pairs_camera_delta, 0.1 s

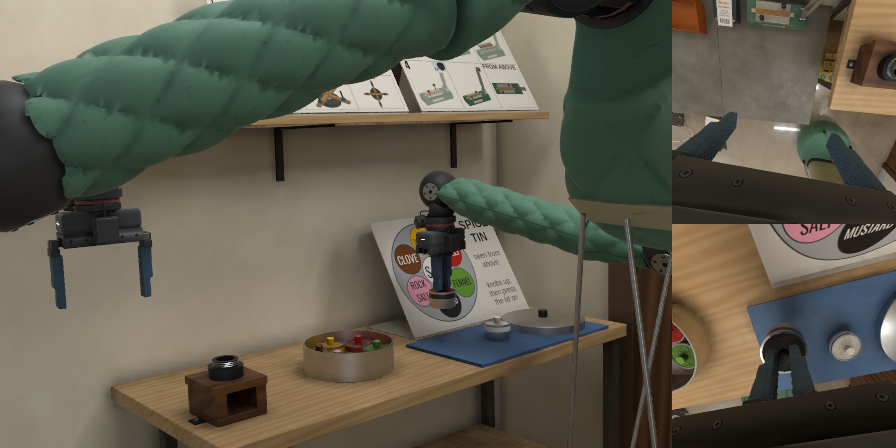R 235 133 1744, 4 99 11, 78 -10 61, 15. L -333 100 1131, 4 99 11, 86 -9 51, 110. Base. Camera 1295, -4 -99 -11

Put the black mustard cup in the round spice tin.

R: position x=-37 y=+6 z=-40 rotation rx=-0.1 ry=+0.0 rz=+0.2 grip=-15 | L: position x=+1 y=+0 z=+0 rotation rx=+0.0 ry=+0.0 rz=+0.1 | base forward=+0 left=+0 turn_left=+0.0
